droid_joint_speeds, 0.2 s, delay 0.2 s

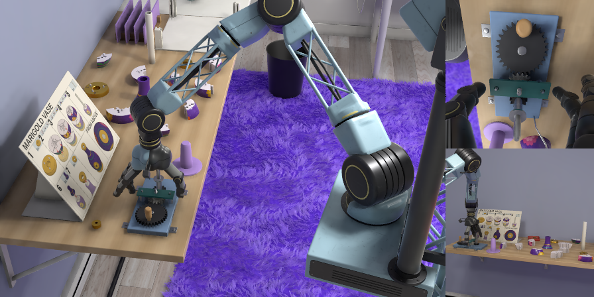R joints 39 51 55 108 -55 53 30, 694 -4 65, -1 -3 -100, 97 23 -2, 124, tips 0 -75 176, 30 111 168, 0 72 178, -30 111 168. Torso joints 486. Base. Camera -39 1374 1388, 28 -75 -60, -94 -35 0

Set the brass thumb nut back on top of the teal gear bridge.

[0.04, -0.08, 0.10, -0.04, 0.10, 0.11, -0.09, 0.18, 0.000, -0.005, 0.002, 0.000, 0.007, -0.005, 0.000, -0.006, 0.000, 0.000, 0.005, -0.004, 0.001, 0.000, 0.000, 0.00]
